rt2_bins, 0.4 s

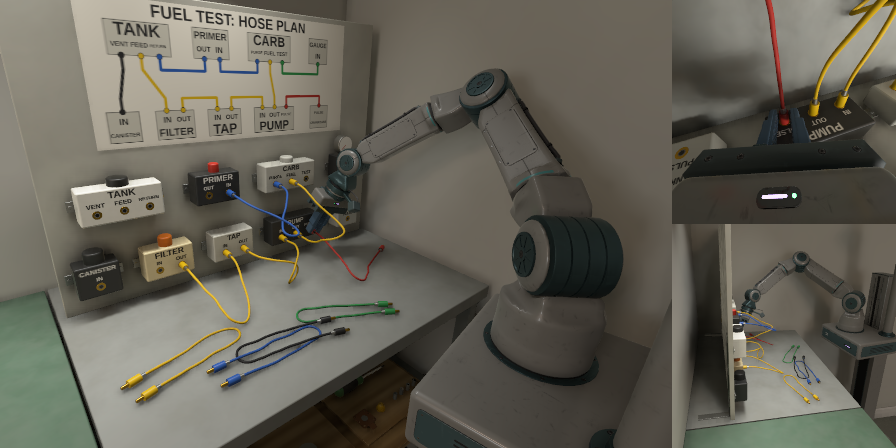R 682 -164 83, 42 18 -89, 17 95 27, 18. Camera 2 610 509, 57 -73 -37, -78 -63 4

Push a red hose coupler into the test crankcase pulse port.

0 123 129 134 128 128 128 189
